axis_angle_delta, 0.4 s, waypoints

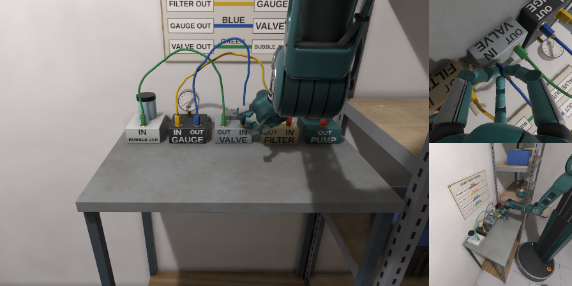R 467 -344 78, 82 -19 -54, 56 5 83, 11, tips 0 -12 151, 13 7 152, -13 7 152. Base. Camera -38 253 384, 66 -61 -45, -68 -73 0

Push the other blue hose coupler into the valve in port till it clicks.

position: 1.2 -0.1 2.2; rotation: 0.45 0.86 -0.25 26.8; gripper: 2.0; thumb: 0.0 -0.5 0.2; index: 0.3 0.2 0.1; middle: -0.4 0.2 0.1
base: 0.0 0.0 0.0
